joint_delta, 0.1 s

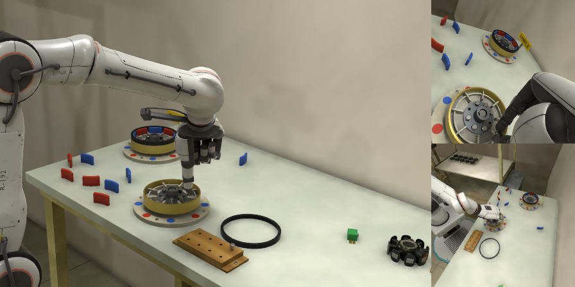R joints -15 0 110 20 60 -86, 515 240 943, -1 -2 -100, 40 92 -2, 0, tips 21 53 176, 23 80 178, 9 64 89, -14 61 80, -31 60 72. Torso joints 371. Base. Camera 12 -907 1544, 41 83 -37, 90 -43 4

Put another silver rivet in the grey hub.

R467523495525455525500t501510497i502490497m500500500r499500500l500500500 B500500500
